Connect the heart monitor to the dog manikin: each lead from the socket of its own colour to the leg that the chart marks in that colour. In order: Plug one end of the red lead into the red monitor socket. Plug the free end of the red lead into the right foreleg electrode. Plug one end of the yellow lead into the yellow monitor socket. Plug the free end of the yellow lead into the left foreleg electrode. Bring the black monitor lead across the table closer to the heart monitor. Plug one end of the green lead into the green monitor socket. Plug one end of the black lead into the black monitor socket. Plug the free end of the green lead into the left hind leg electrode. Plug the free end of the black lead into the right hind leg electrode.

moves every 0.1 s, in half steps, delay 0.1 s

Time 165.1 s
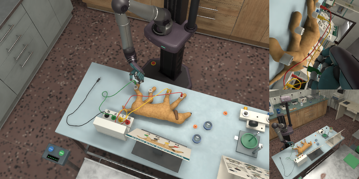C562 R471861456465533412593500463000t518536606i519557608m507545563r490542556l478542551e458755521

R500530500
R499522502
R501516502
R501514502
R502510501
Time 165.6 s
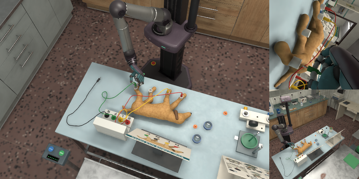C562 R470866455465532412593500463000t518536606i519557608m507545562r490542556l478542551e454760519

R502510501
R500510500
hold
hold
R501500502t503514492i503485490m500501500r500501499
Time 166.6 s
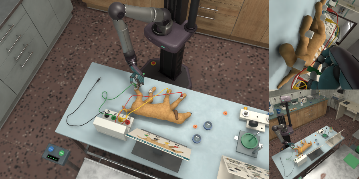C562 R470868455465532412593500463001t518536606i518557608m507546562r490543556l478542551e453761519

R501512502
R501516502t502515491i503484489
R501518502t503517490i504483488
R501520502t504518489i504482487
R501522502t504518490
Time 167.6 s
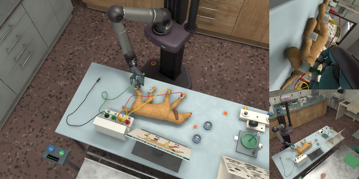C562 R471872456465532412593500463000t514536605i518557608m507546562r490543556l478542551e451766517

hold
R500504500t505516491i503484490
R500498500t505512494i503488493
R500494500t504510496i502490495
R500494500t504508497i502492496
R500494500t503506497i501493496
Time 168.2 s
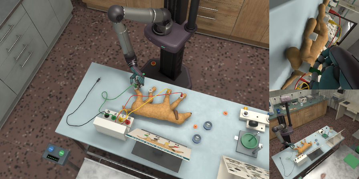C562 R471872456465532412593500463001t515535606i519557608m507546562r490543556l478542551e452765518

Rt502505498i501494497
Ri500495497
Rt501505498i501496498
Rt501504498
Rm500499501r500500501l500500501
Rt500502499i500498499
Rt499500500i499500500m500501500r500500499l500500499
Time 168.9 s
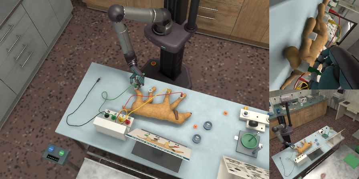C562 R471871456465532412593500463001t517534606i519557608m507545563r490543556l478542551e452764518

Rt500498500i500502500m500501499r500500499l500500499
Rt500496500i500504500
Rt500495501
Rt500497500
R501500502t501500500i499502500m500499504r500499503l501499503
Rm500499506r500499504
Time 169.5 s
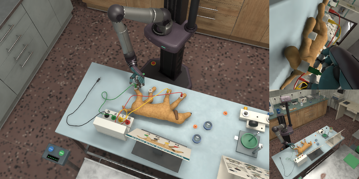C562 R471871455465532412593500463009t516529606i518561608m507546562r490543555l478542550e452764518

R505498510r500498507l501498506
R510496524i500501500m500500506l500499503
R517488541m500500505r500500504
R521478556m500499505r500500502l500500502
R522474552r500500502
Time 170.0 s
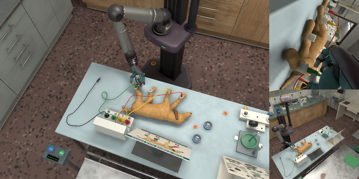C562 R472870459465532412593500463008t517531606i518563608m507544572r490541563l478540556e452763520

R514480537r500500502
Rr500500502l500500502
Rr500499501
Rl501500501
Rl501500501
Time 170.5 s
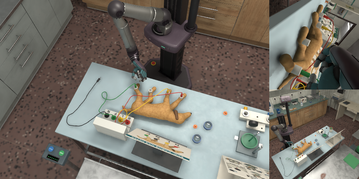C562 R474868465465532412593500463008t517531606i518563608m507543574r490540566l479540559e452761522

R497496503
R471486514505500497500
R441478524514502494500
R417476528526504489500
R408482523536506485500
R411488513541508483500
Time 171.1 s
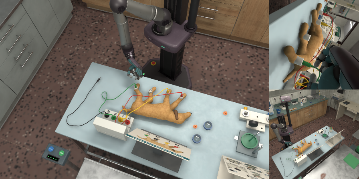C562 R464865469465543417592500461008t517531606i518563608m507543574r490540566l479539560e458752526

R414494508543508481500
R420496503544508479500
R424498503544508479500
R429498502544510479500
R430500502545510480500
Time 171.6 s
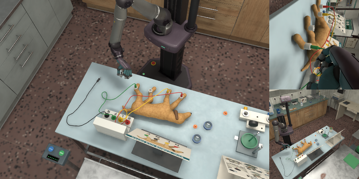C562 R447865470470570435590499457008t517531606i518563608m507543574r490540566l479539560e467745523

R431500501544510479500
R431500501544508478500
R431500501544508478500
R433502501544508478500t500496500i500504499
R433504501542508477500
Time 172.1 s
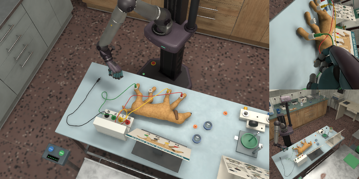C562 R434866471479590461588500452009t517530606i518564608m507543574r490540566l479539560e468748515

R433506501542510477500
R431506501543510475500
R431508501543508475500
R429510502543508475500
R427514501541508474500
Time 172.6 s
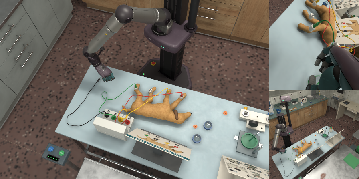C562 R421868472494599490585499447014t517527606i518567607m507544574r490540566l479539560e462760506

R425516501541508474500
R424522503541508474500
R426528503538508476500
R429532506534506477500
R438540511529506479500
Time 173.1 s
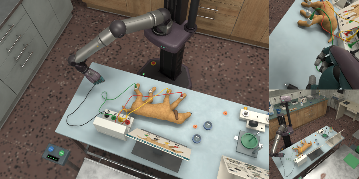C562 R406873473513598517582500442014t517527606i518567607m507544574r490540566l479539560e450785502

R453552517523504484500
R470552518515504490500
R485538514
hold
hold
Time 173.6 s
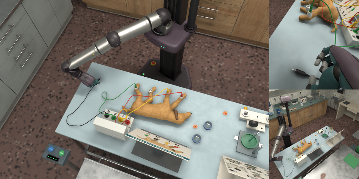C562 R400881476521594527580500440014t517527606i518567607m507544574r490540566l479539560e443808507

hold
hold
R502492501t499490501i498511500
R502484501t497485509i497520514
R504478501t498482515i498517516
R508478502501498498500t499487514
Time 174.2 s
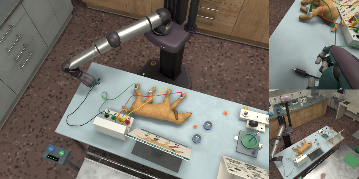C562 R399880476520594527580500440032t516516612i515583617m507544574r490540566l479539560e443807507

R526490504495496490500i500504504
R548504508489494482500
R556518508485492479500
R552524507487492481500t500499500
R538530505491494487500
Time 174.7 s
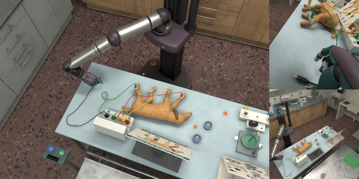C562 R406880477527593523582490443046t516506623i515590624m507544574r490540566l479539560e444803505

R524530505
R508522507
R495512509
R481504515t499500500
R471500521
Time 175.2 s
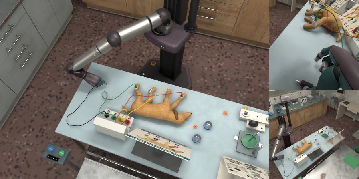C562 R409885478531593521582485445047t515504623i515590624m507544574r490540566l479539560e443806506

R465498527
R463500527t500501498i500496495
R476504518504500507500t501508492i501488484
R492510506509500513500t501511484i501488484
R505516497513500520500t501512486i501490490
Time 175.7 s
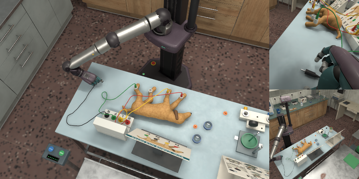C562 R402885482530593521582486445037t516510618i515580613m507544574r490540566l479539560e441813510

R513524498514500523500t500509491i501491497e520442462
R512528501511500518500t501509497i501495500
R511528505t501504499i501495500
R507520506
Ri500498500
